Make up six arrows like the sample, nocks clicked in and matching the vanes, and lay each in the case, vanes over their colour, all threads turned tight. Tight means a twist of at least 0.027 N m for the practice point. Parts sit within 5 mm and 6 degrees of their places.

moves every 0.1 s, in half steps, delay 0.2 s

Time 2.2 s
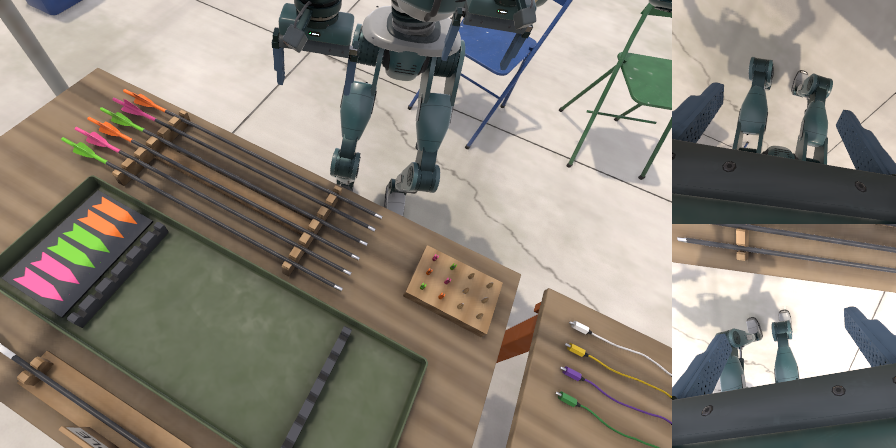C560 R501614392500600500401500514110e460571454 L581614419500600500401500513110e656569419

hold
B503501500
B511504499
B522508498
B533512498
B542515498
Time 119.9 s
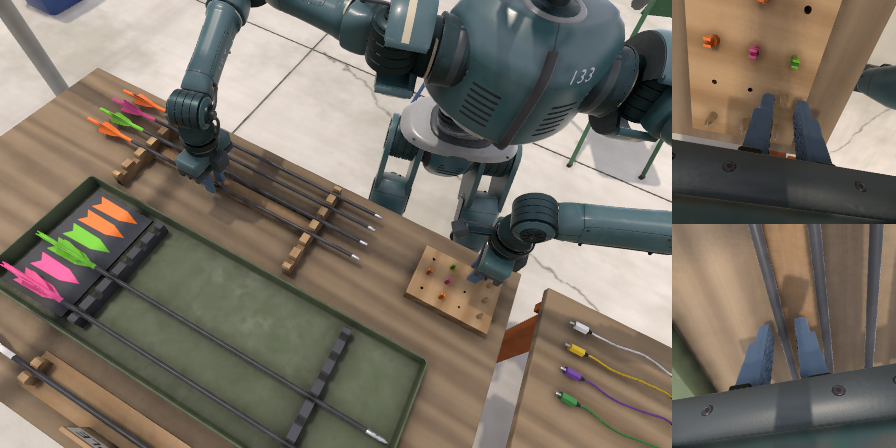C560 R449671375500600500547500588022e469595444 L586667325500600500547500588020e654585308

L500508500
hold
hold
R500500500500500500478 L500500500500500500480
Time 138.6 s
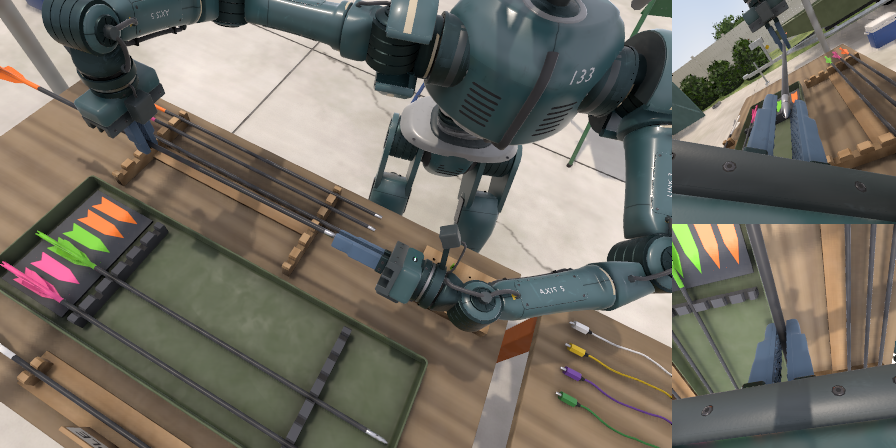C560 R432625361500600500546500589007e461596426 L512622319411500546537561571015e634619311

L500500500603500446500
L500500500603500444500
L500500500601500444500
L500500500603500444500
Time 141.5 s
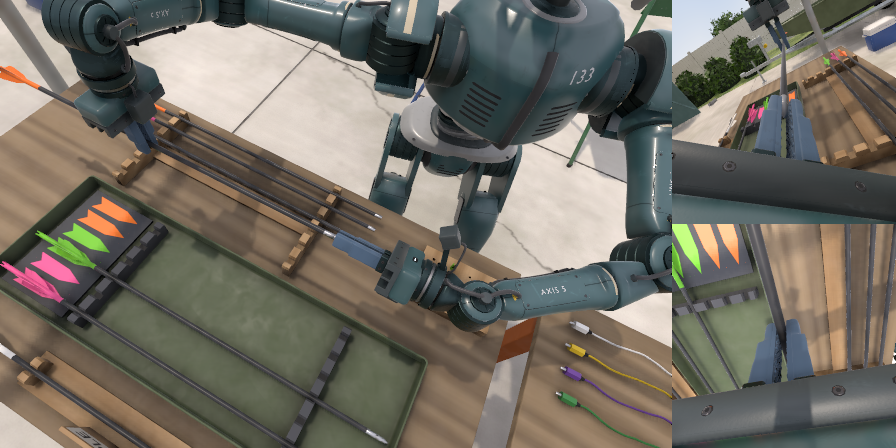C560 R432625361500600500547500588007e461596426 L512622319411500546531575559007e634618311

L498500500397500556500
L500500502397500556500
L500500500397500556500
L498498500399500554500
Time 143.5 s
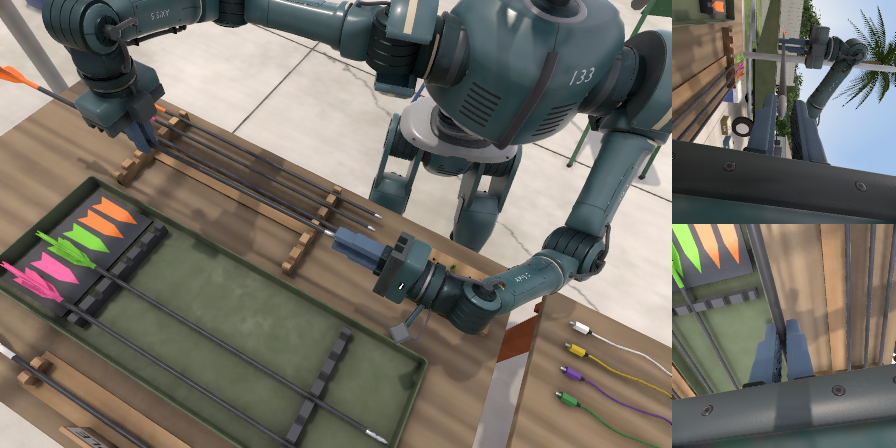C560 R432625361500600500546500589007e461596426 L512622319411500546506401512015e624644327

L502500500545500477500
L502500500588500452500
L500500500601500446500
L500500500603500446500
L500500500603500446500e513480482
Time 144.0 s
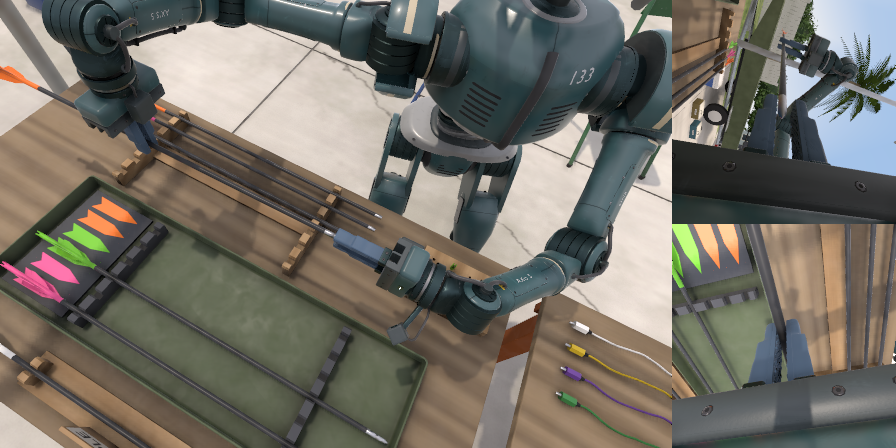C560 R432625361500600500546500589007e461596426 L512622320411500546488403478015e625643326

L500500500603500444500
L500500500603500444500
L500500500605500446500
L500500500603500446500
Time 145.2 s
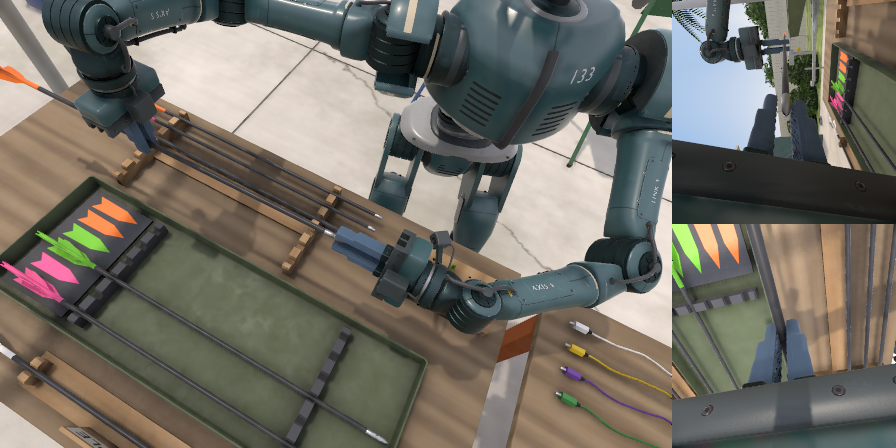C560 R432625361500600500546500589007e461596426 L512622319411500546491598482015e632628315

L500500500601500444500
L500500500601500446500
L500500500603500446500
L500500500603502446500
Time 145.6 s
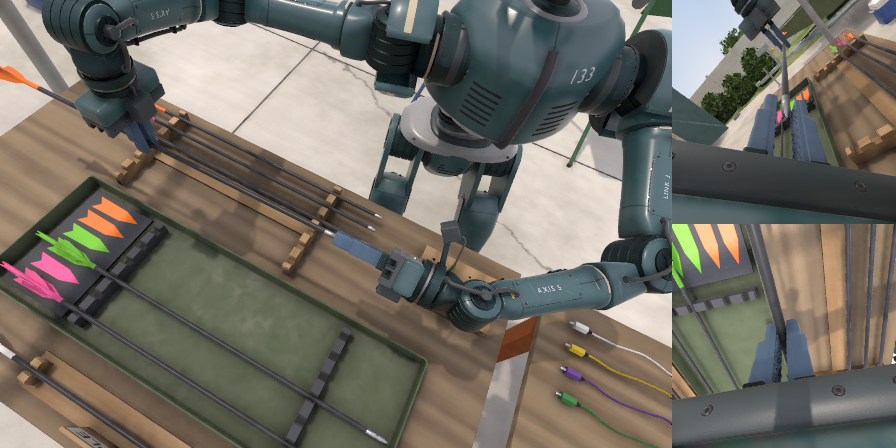C560 R432625361500600500546500589007e461596426 L512622320411500546530577556015e634621312

L500500500603502444500e498458490
L500500500601500444500
L500498500601500446500
L500500500603500446500
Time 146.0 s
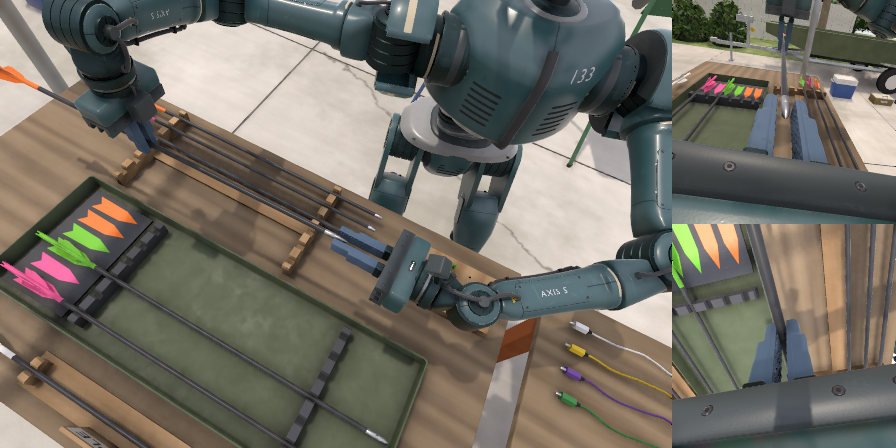C560 R432625361500600500546500589007e461596426 L512622319412500547547497588015e634613310

L500500500603500444500
L500500502601500446500
L500500502603500446500
L500500500603502446500
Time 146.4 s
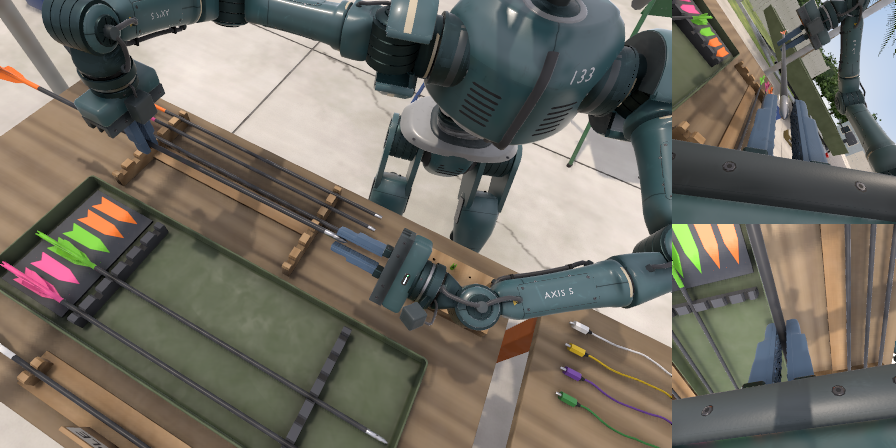C560 R432625361500600500546500589007e461596426 L512622319411500546528420554015e633605309

L500500500595502449495
L500500500558500469500
L500498500521500489495
L500500500502500498497
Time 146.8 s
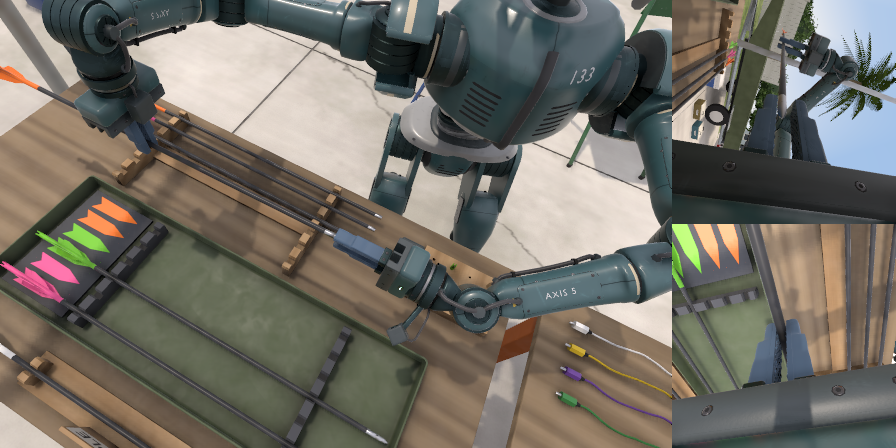C560 R432625361500600500546500589007e461596426 L512622319412500547490402481013e630598309

hold
L500500500500500500497
hold
hold
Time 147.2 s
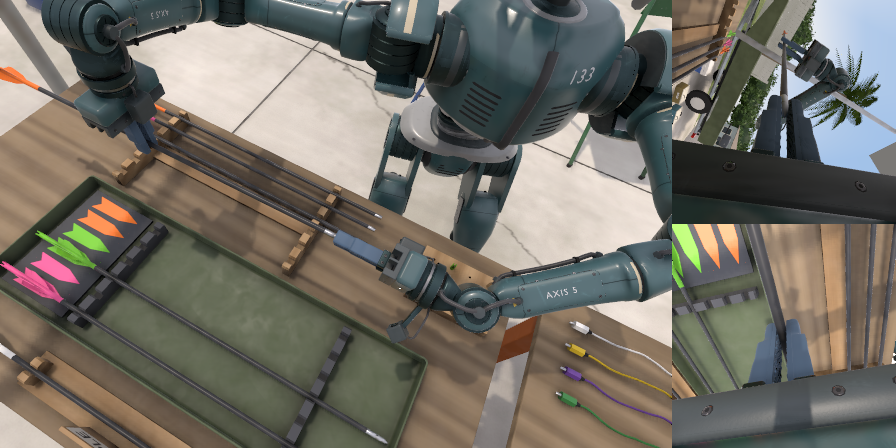C560 R432625361500600500546500589007e461596426 L512622319412500547485405472007e630597309

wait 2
L500500500457500525500
L500500500412500548500
L500500500401500554500
L500500502399500554500
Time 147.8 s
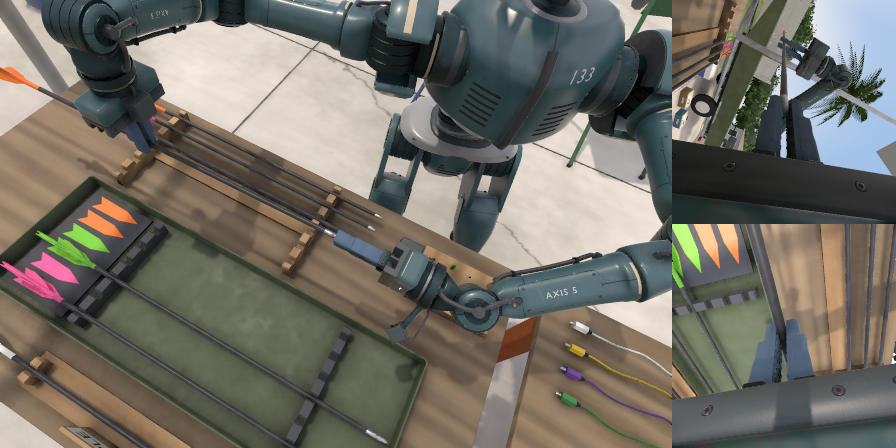C560 R432625361500600500546500589007e461596426 L512622319412500547492401485007e631598309

L500500500399500554500
L500500500399500556500
L500500500399500556500
L500500500401500554500
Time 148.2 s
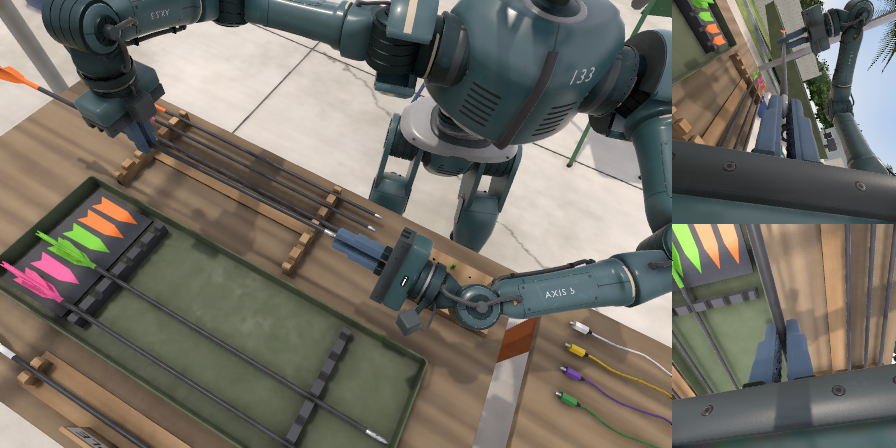C560 R432625361500600500546500589007e461596426 L512622319412501547530424558007e633606309

L500500500401500554500
L500500500401500554500
L500500500401500554500
L500500500399500556500
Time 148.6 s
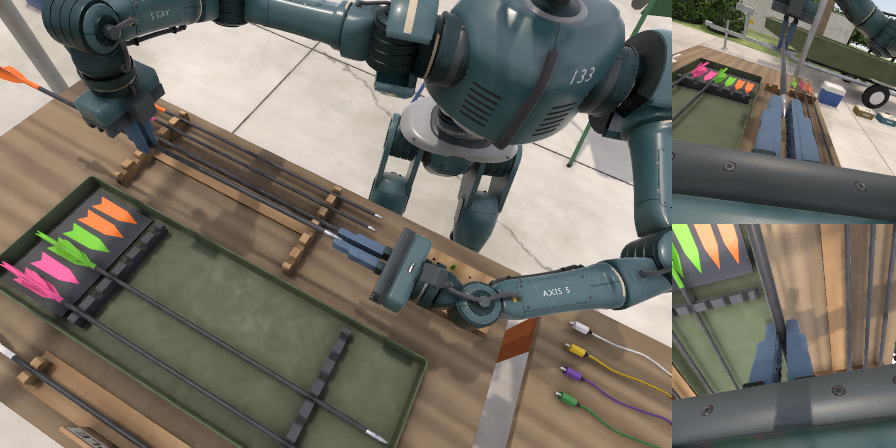C560 R432625361500600500547500588007e461596426 L512622319411500547547502588007e634614310

L500500500399500556500
L500500500401500554500
L498500500401500554500e496524511
L498500500401500554500
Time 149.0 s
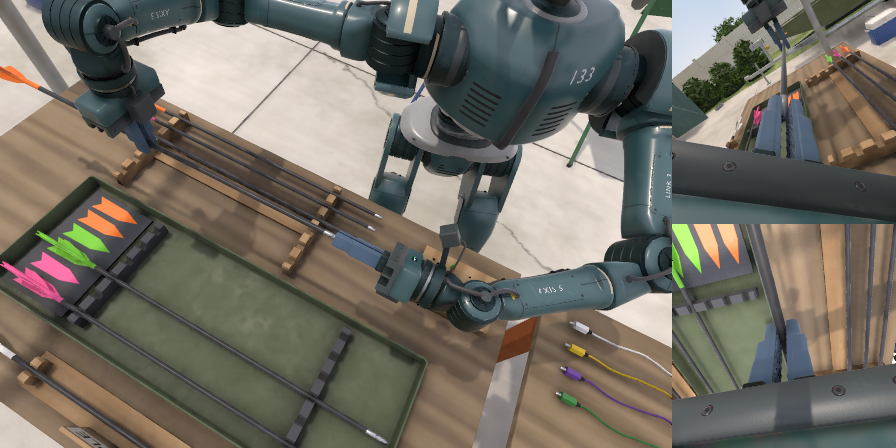C560 R432625361500600500547500588007e461596426 L512622319411500546529579555007e634622312

L500498502399500554500
L500500502399500554500
L500500500399500554500
L498500500399500556500
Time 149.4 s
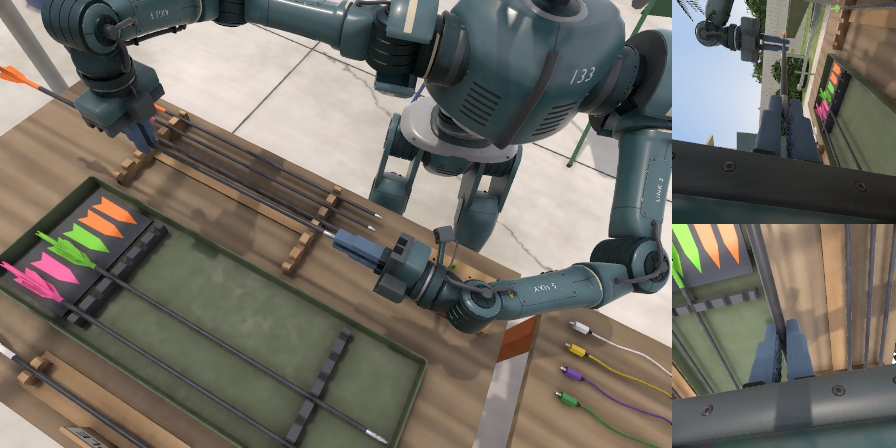C560 R432625361500600500547500588007e461596426 L512622319411500546491598481007e633627315

L498498500401500554500
L500500500401500554500
L500500502401500554500
L498500500401500554500
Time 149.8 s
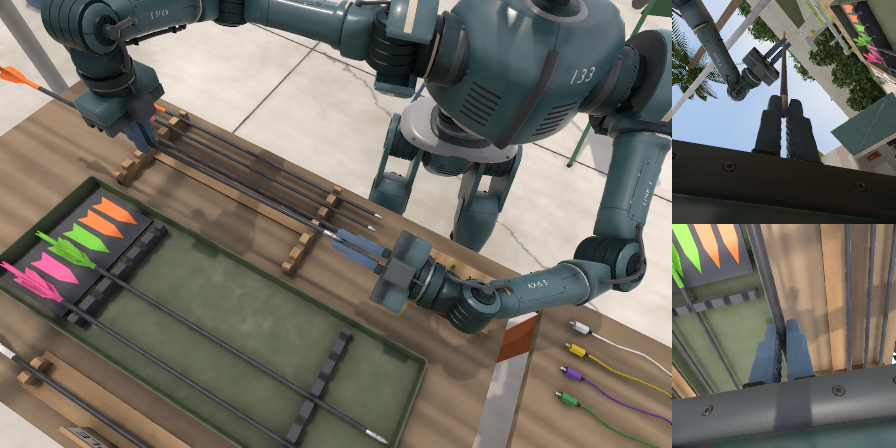C560 R432625361500600500547500588007e461596426 L512622319411500546459546421007e631634319

L498498500397500556500
L500500500399500556500
L500500502399500554500
L498500500407500551500
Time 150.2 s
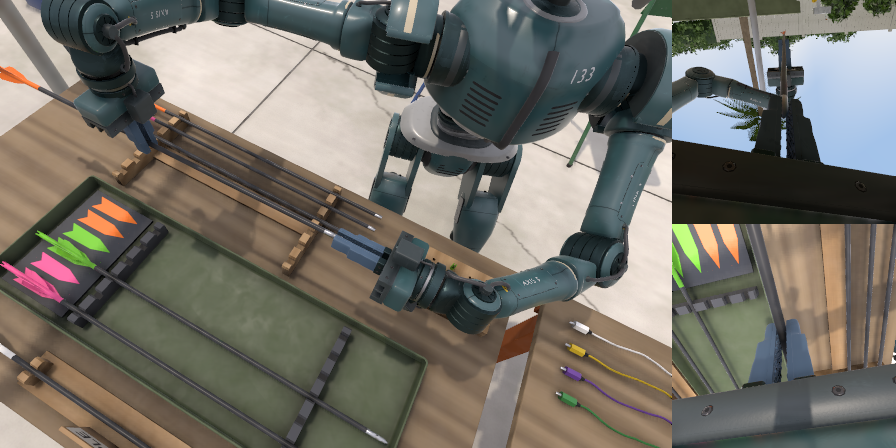C560 R432625361500600500546500589007e461596426 L512622319411500546457461418007e628639323

L498500500442500531500
hold
L500498502496500503500
hold
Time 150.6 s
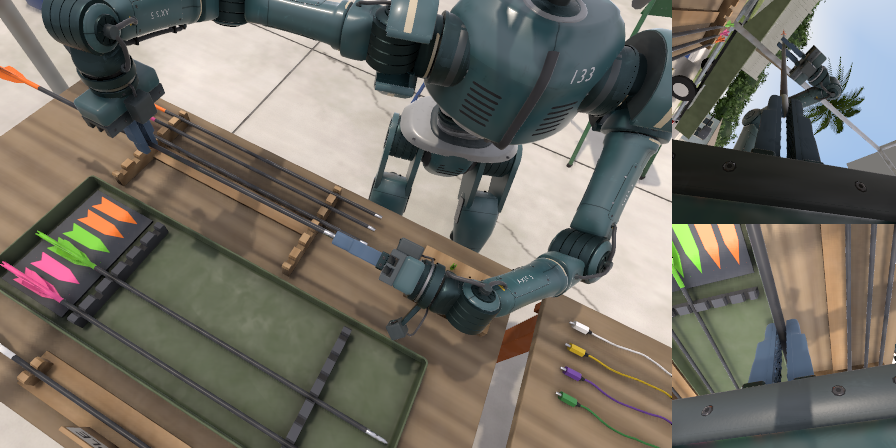C560 R432625361500600500547500588007e461596426 L512622319411500546480410461007e626642326

hold
L500500500500500500513
hold
hold
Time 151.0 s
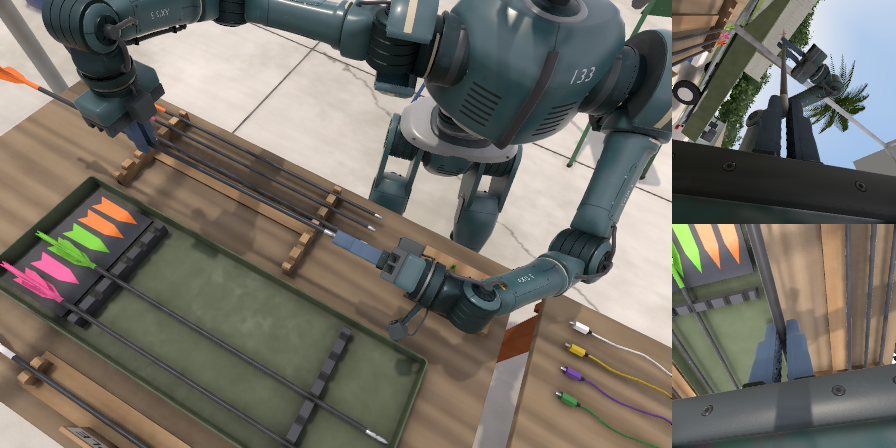C560 R432625361500600500546500589007e461596426 L512622320411500546480410462007e626642326

hold
L502500498
L511500492
L526502486500500498500
L546508483495502495500
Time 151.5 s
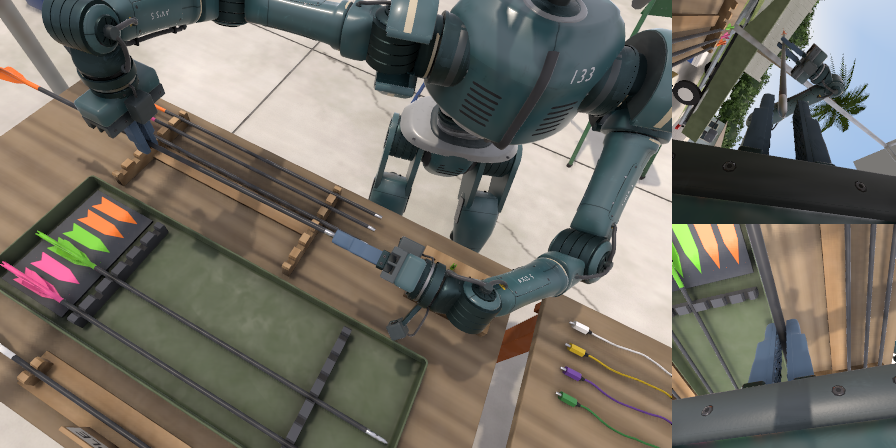C560 R432625361500600500546500589007e461596426 L512622320411500546480409462020e626642326

R500500500500502500500 L562518482488502486500
R500500500500510500500 L572540493469502468500
R500500500500522500500 L576562511452506451500
R500498500500540500500 L578578522442510438500
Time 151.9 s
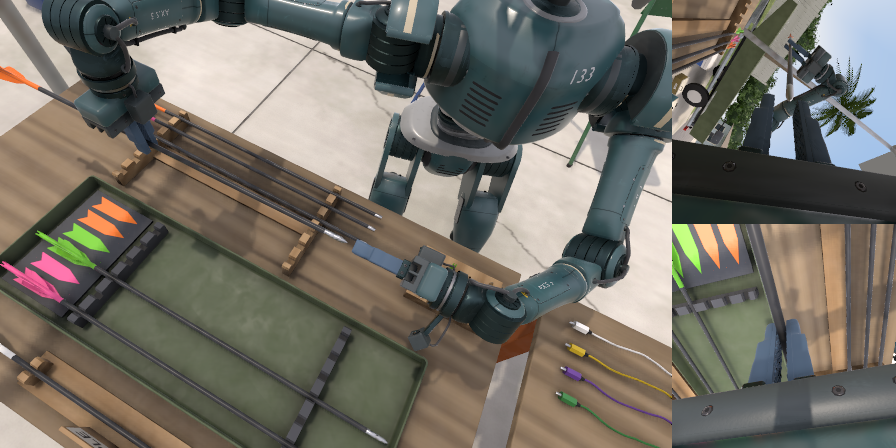C560 R432625361500600500547500588007e461596426 L521624316412507547475409466020e634642323

R500500500500556500500 L581586526437512431500
R500500500500566500500 L585588524438516424500
R500500502500568500500 L588582521442520424500
R500500500500570500500 L588576521446524423500
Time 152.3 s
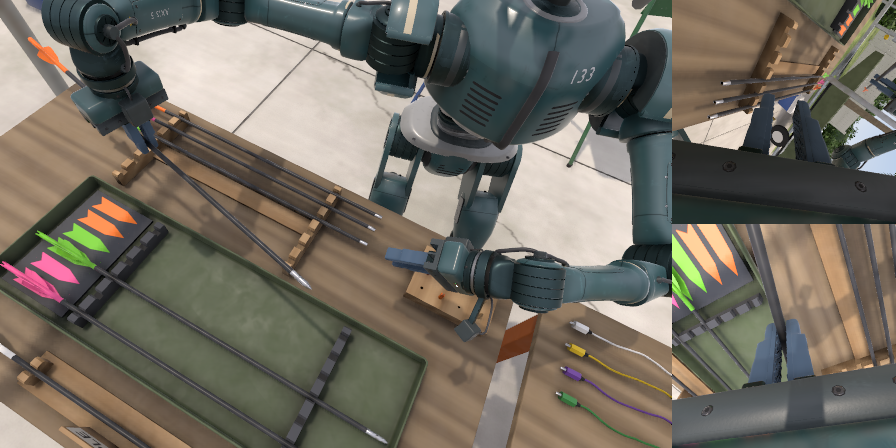C560 R432625361500600500571500571007e461595426 L539641320431562537435424506020e648626313

R500500500500570500500 L582566518453522428500
R500500500500570498500 L565550514465518443500
R500500500500568498500 L540530510478512463500
R500500500500570500500e498504498 L519514505489508481500
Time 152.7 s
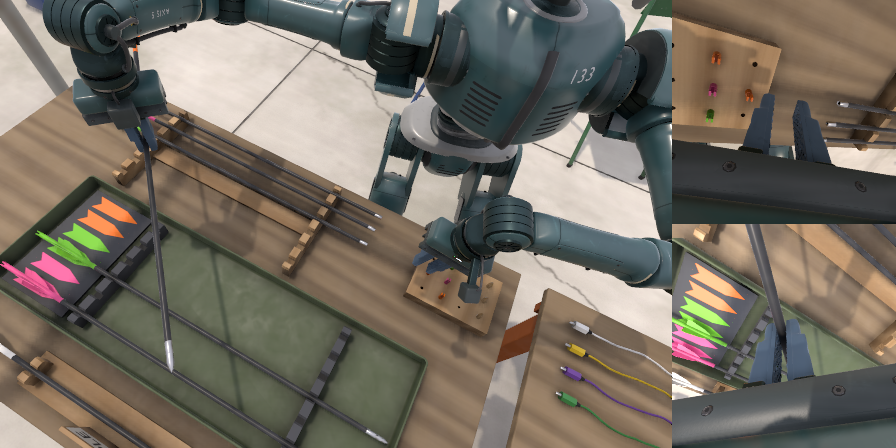C560 R432625361499600500597500524007e461595426 L558658325482598510411480540020e642610308

R500500500500570500500
R500500500500570500500
R500500500500570500500
R500500500500570500500
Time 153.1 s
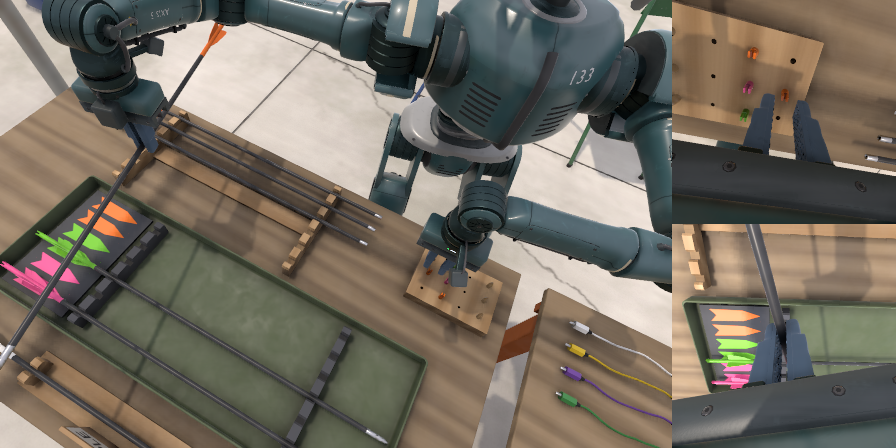C560 R432625361500600500596500471007e461595426 L564662326500600499412500547020e637607308

R500500500500570500500 L500500502
R500500500500570500500
R500500500502570500500 L500500500
R500500500502570500500e497506496
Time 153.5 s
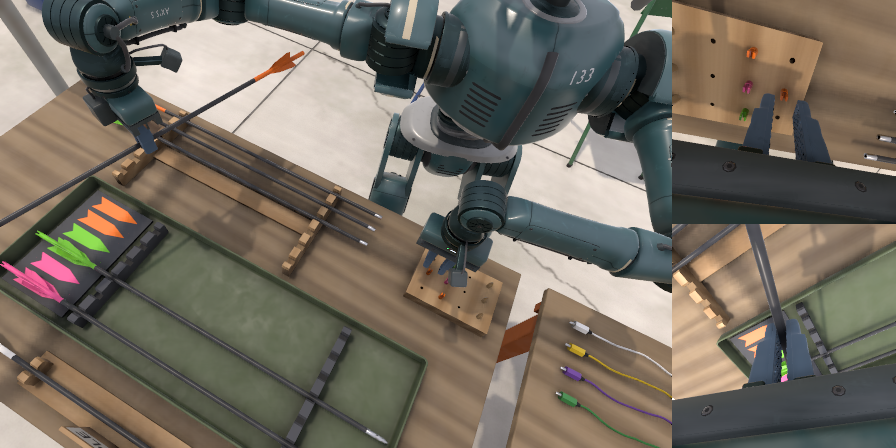C560 R432625361500600500566500425007e461595426 L564662326500600500412500547020e637607308

R500500500500570500500
R500498500500570500500
R500498500500568500500
R500500500500568500500
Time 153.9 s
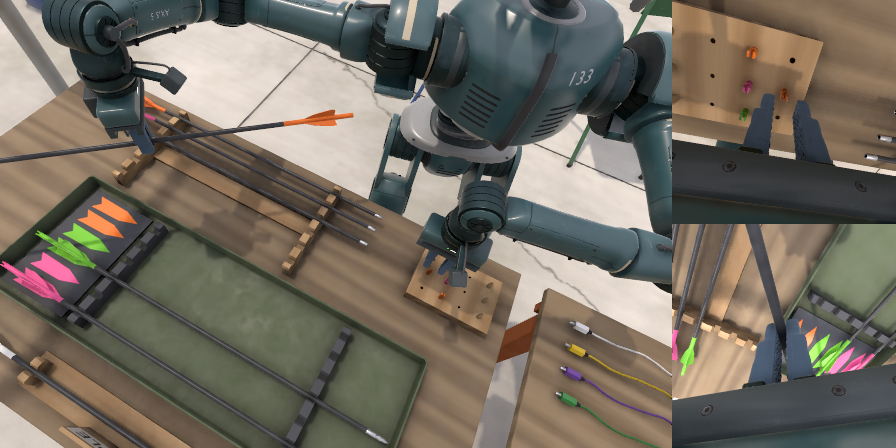C560 R432625361500600500518500402007e461596426 L564662326500600500412500547020e637607308

R500500500500562500500
R500500500500546500500
R500500500500530500500
R500500500500516500500
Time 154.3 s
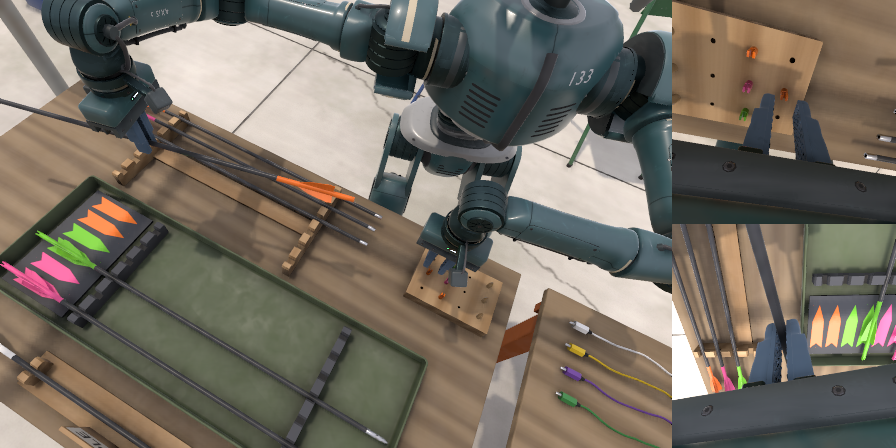C560 R432625361500600500467500406007e461595426 L564661326500600500412500547020e637607308

hold
hold
L500506500
L500512502
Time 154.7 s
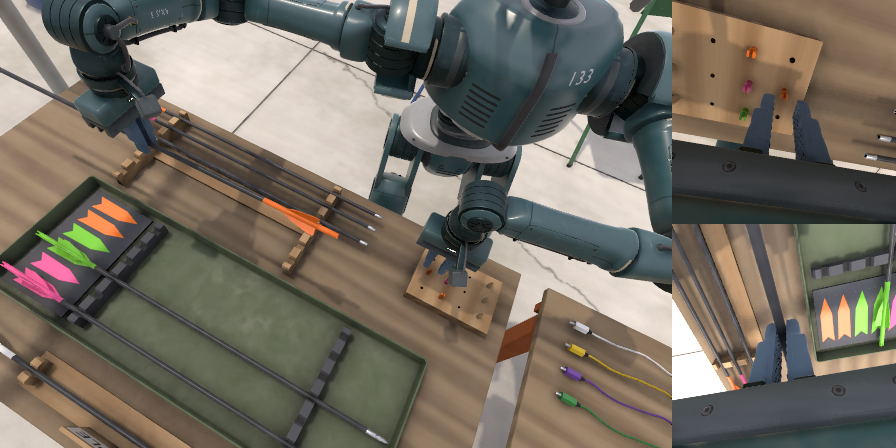C560 R432625361500600500453500412007e461595426 L564661326500600500412500547020e637607308

L500520502
L500526500
L500528500
L500526500
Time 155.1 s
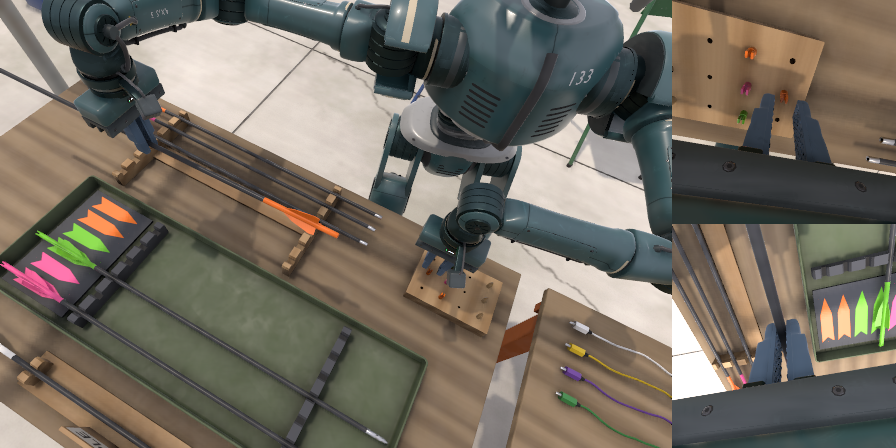C560 R432625361500600500454500411007e461595426 L564664326500600500412500547020e637608308

L500520500
L500512500
L500506500
hold
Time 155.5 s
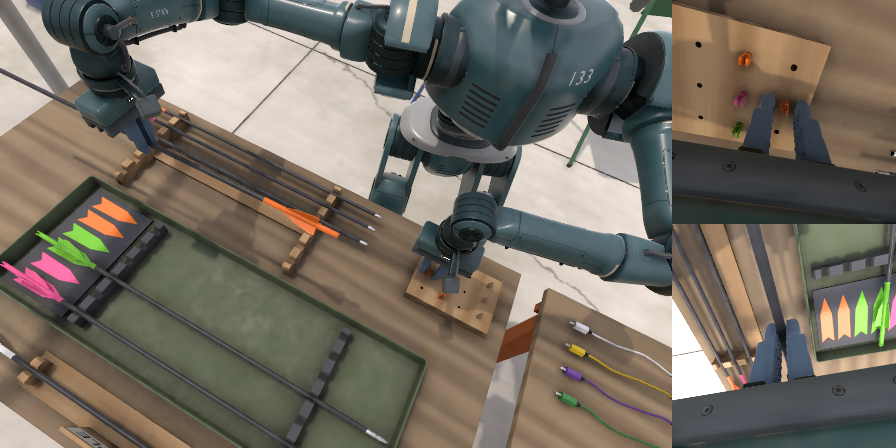C560 R432625361500600500454500411007e461595426 L564670326500600500412500547020e637611309

hold
L500500500500500500480
hold
hold
hold
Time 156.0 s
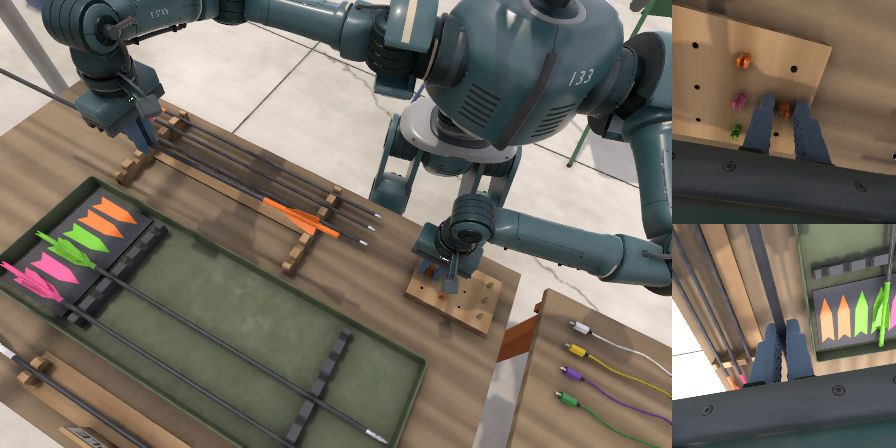C560 R432625361500600500454500411007e461595426 L564670326500600500412500547019e637612309

hold
hold
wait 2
L500492500
L500482500
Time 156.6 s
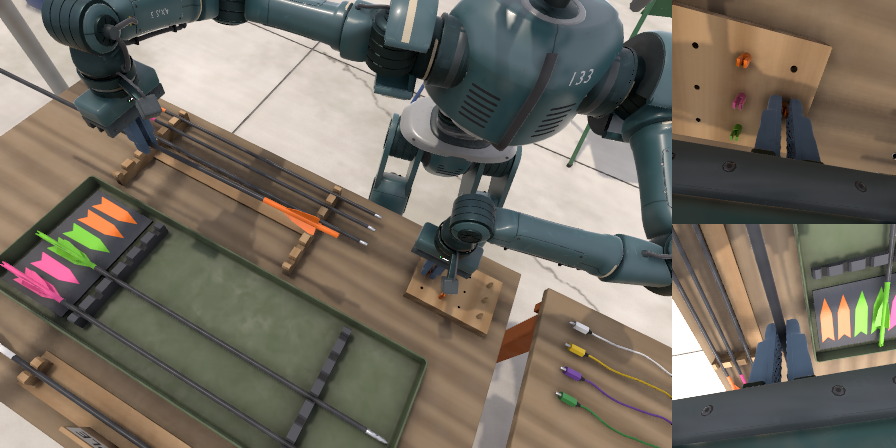C560 R432625361500600500454500411007e461595426 L564670326500600500412500547007e637612309

L500470500500498500500
L498458500502496502500
L489454496508488511500
L479456493515476520500
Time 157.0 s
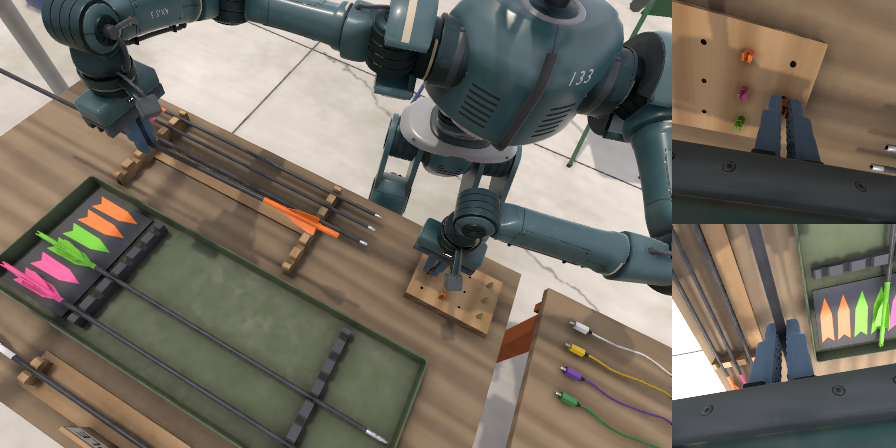C560 R432625361500600500454500411007e461595426 L564665326500600500411500546007e637610308

L466458491525462531500
L455458487532452540500
L453458483539448541500
L453456483544450538500
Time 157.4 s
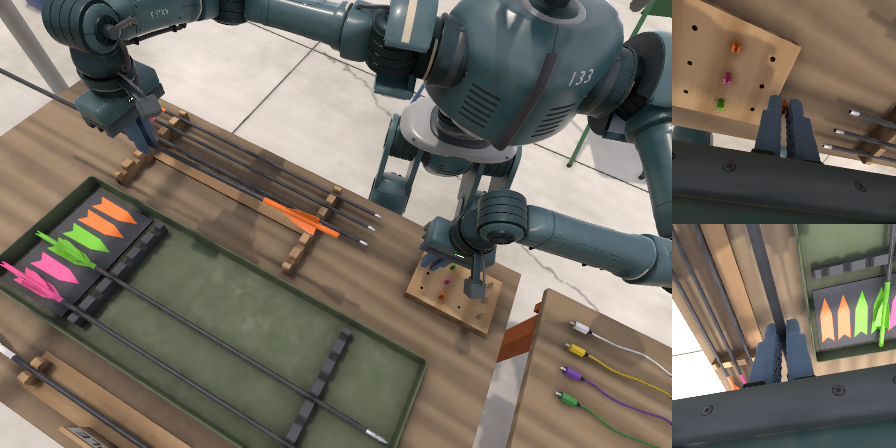C560 R432625361500600500454500411007e461595426 L558655325480597512405478523007e642609308

L453456485550452535500
L453454485556454534500
L455452483559458531500
L455452483561464529500
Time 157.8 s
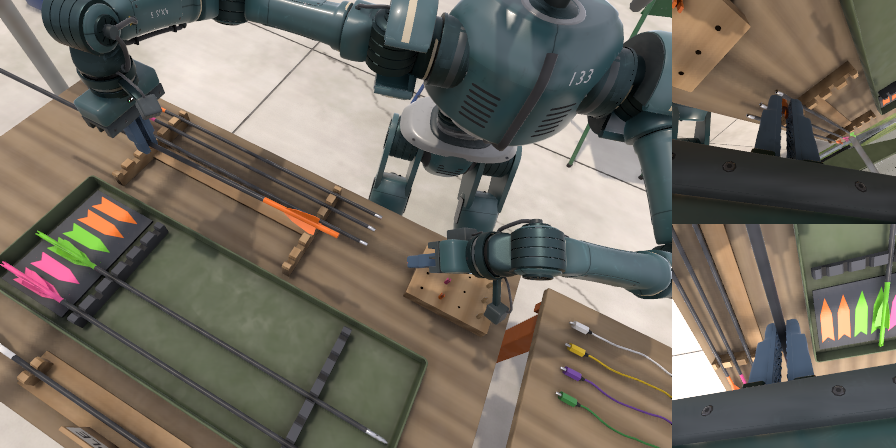C560 R432625361500600500454500411007e461595426 L547646321446579530416452474007e649619310

L455452483565468529500
L457450480569472526500
L460448480570478524500
L461450482570484524500
